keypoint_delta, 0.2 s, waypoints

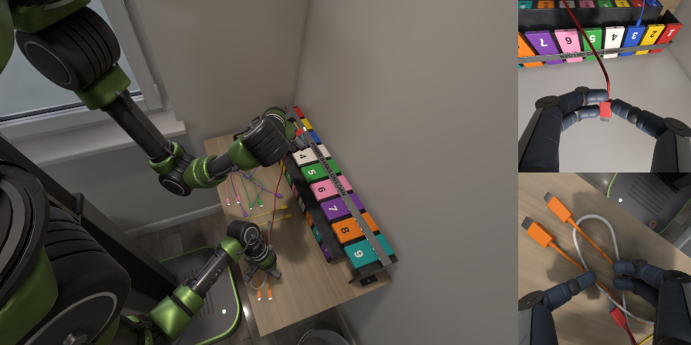R 21 905 226, 0 100 0, -83 0 56, 19, tips 0 -19 129, 12 18 131, -12 18 131. L 116 510 490, 55 72 42, -33 -28 90, 7, tips 0 16 127, 12 -4 131, -12 -12 130. Base. Camera 910, 1 82 58, 100 -1 0

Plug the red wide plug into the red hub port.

R501501500502501497495501502t500498502i500500500m500500500 L469467509526487487522480498t500494497i500507495m500507497 B500500500
